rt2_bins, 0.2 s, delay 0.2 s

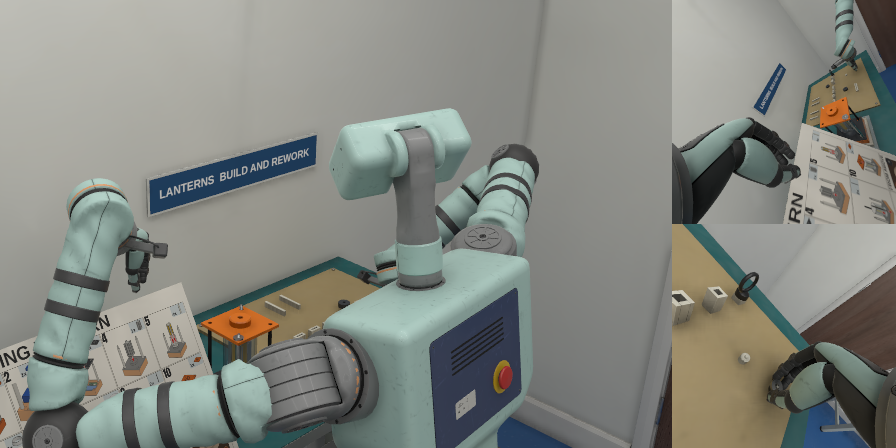R 345 -450 16, 0 0 -100, -6 -100 0, 11, tips 13 28 105, 20 52 105, 5 50 105. L 426 198 324, 10 -14 -99, -58 80 -17, 9, tips 13 -29 105, 18 -50 105, 4 -50 106. Base. Camera -573 1013 957, 57 -73 -39, -78 -63 5

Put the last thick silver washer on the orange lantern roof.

0 130 133 143 127 128 132 255 128 128 128 128 128 128 128 128 128 128 128 128 128 128 128 229 128 128 128 128 128 128 128 128 128 128 128 128
